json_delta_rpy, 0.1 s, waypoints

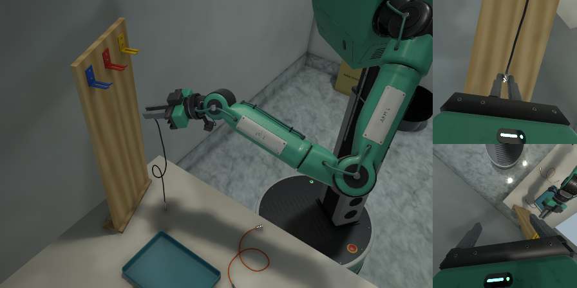R 588 -103 724, 0 0 -100, 0 100 0, 110. L 742 111 438, 82 -47 -32, 47 88 -7, 14. Camera 827 993 1163, -22 -68 -70, -96 29 2

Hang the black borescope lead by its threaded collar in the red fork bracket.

{"right": {"position": {"x": 0.1, "y": -1.4, "z": -0.1}, "rotation": {"roll": 0.0, "pitch": -0.1, "yaw": 0.0}}, "left": {"position": {"x": 2.6, "y": 6.0, "z": 57.0}, "rotation": {"roll": -2.1, "pitch": -7.7, "yaw": -1.9}, "grip": 0.00}}
